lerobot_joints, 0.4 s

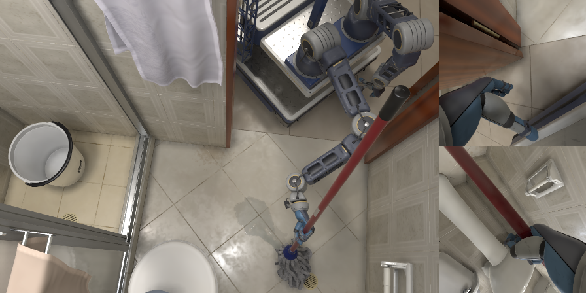R joints 9 93 -74 87 15 -65 -21, 715 -678 451, 32 -94 7, 95 32 3, 0, tips 29 55 86, 17 35 54, 5 33 54, -8 31 48. L joints -36 45 -10 145 44 -5 -11, 409 49 259, -60 12 -79, -79 -19 58, 81, tips 13 10 103, 18 -89 104, 3 -89 105, -11 -90 102. Torso joints 24. Camera 608 -916 1913, -23 16 -96, 61 79 -1
{"right_j1.pos": 8.7, "right_j2.pos": 92.9, "right_j3.pos": -74.4, "right_j4.pos": 86.8, "right_j5.pos": 15.0, "right_j6.pos": -64.8, "right_j7.pos": -20.9, "right_grip.pos": 0, "right_thumb_x.pos": 29.0, "right_thumb_y.pos": 54.6, "right_thumb_z.pos": 85.5, "right_index_x.pos": 17.4, "right_index_y.pos": 34.5, "right_index_z.pos": 54.2, "right_middle_x.pos": 4.7, "right_middle_y.pos": 33.5, "right_middle_z.pos": 53.6, "right_ring_x.pos": -8.0, "right_ring_y.pos": 31.2, "right_ring_z.pos": 48.4, "left_j1.pos": -35.5, "left_j2.pos": 45.4, "left_j3.pos": -9.9, "left_j4.pos": 144.7, "left_j5.pos": 44.1, "left_j6.pos": -5.1, "left_j7.pos": -10.9, "left_grip.pos": 100, "left_thumb_x.pos": 12.6, "left_thumb_y.pos": 10.3, "left_thumb_z.pos": 103.3, "left_index_x.pos": 17.8, "left_index_y.pos": -89.0, "left_index_z.pos": 104.3, "left_middle_x.pos": 3.4, "left_middle_y.pos": -89.5, "left_middle_z.pos": 105.3, "left_ring_x.pos": -10.6, "left_ring_y.pos": -90.1, "left_ring_z.pos": 102.1, "t1.pos": 24.0}

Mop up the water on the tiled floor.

{"right_j1.pos": 6.4, "right_j2.pos": 90.6, "right_j3.pos": -74.4, "right_j4.pos": 99.0, "right_j5.pos": 11.4, "right_j6.pos": -61.1, "right_j7.pos": -17.7, "right_grip.pos": 0, "right_thumb_x.pos": 28.8, "right_thumb_y.pos": 54.9, "right_thumb_z.pos": 85.3, "right_index_x.pos": 17.9, "right_index_y.pos": 41.1, "right_index_z.pos": 48.6, "right_middle_x.pos": 4.4, "right_middle_y.pos": 42.2, "right_middle_z.pos": 50.6, "right_ring_x.pos": -9.0, "right_ring_y.pos": 34.2, "right_ring_z.pos": 46.5, "left_j1.pos": -35.3, "left_j2.pos": 45.7, "left_j3.pos": -9.6, "left_j4.pos": 144.6, "left_j5.pos": 44.0, "left_j6.pos": -5.4, "left_j7.pos": -10.8, "left_grip.pos": 100, "left_thumb_x.pos": 12.6, "left_thumb_y.pos": 10.3, "left_thumb_z.pos": 103.3, "left_index_x.pos": 17.8, "left_index_y.pos": -89.0, "left_index_z.pos": 104.3, "left_middle_x.pos": 3.4, "left_middle_y.pos": -89.5, "left_middle_z.pos": 105.3, "left_ring_x.pos": -10.6, "left_ring_y.pos": -90.1, "left_ring_z.pos": 102.1, "t1.pos": 25.5}
